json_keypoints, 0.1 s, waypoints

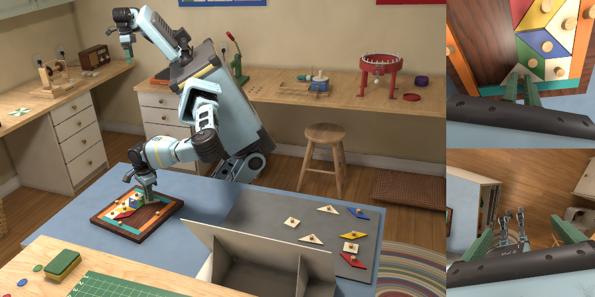R 391 -185 447, 0 0 -100, 0 -100 0, 110. L 336 438 35, -1 0 -100, 50 -86 0, 13. Base. Camera 110 1813 971, -6 -87 -48, -99 11 -8
{"right": {"points": [390.7, -185.2, 567.1, 390.7, -120.2, 447.1, 390.7, -250.2, 447.2]}, "left": {"points": [337.0, 437.6, 154.7, 344.5, 423.2, 34.7, 327.8, 451.9, 34.8]}, "base": [0.0, 0.0, 0.000]}

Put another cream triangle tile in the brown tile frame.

{"right": {"points": [390.2, -185.1, 567.5, 390.2, -120.0, 447.5, 390.2, -250.0, 447.5]}, "left": {"points": [336.6, 437.8, 155.0, 346.3, 419.8, 35.0, 325.4, 455.4, 35.1]}, "base": [-0.2, -0.3, 0.000]}
